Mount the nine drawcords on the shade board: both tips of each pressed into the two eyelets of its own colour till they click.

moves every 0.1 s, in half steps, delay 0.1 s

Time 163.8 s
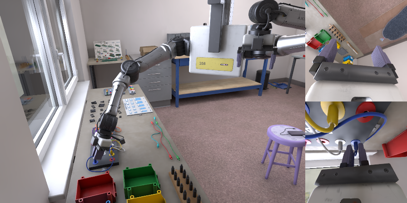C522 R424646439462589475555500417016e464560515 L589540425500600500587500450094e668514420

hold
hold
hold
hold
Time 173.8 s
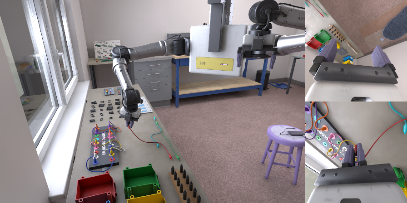C522 R461626479486597519595519473010e449543540 L589540425500600500587500450094e668514420

R457502402461518508500
R459502409463516508500
R463504420464516506500
R472516434462516506500
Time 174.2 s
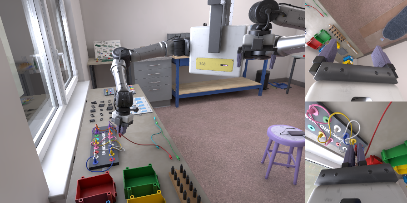C522 R452626459482598495589514457010e451544534 L589540425500600500587500450094e668514420

R479528450461518508500
R489548469461516508500
R496562483464516506500e506544510
R499566494477510503500e509540504
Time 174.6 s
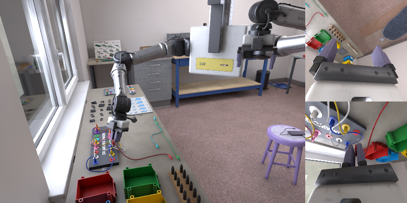C522 R447631448476593472583505444010e452550533 L589540425500600500587500450094e668514420

R502560500e512534494
R502548500498500501500e510526490
R502536500
R500520502
